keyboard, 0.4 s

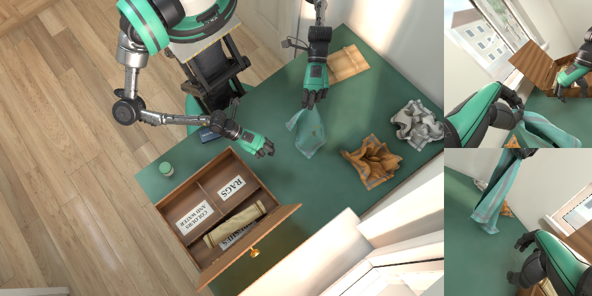R -7 1300 457, 24 96 -11, 88 -27 -39, 50, tips 15 14 124, 23 79 126, 6 80 125, -10 40 66, -21 39 59. L 147 1124 545, -5 91 -42, 13 42 90, 0, tips 16 -44 121, 23 -54 124, 5 -54 124, -10 -43 56, -22 -42 51. Base. Camera 2203, -11 93 34, 99 12 0

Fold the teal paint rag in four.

R> d6 r14 w4 i5 q2 x1 thumb 0 1 0 middle 0 -1 0 L> a3 r28 w3 e4
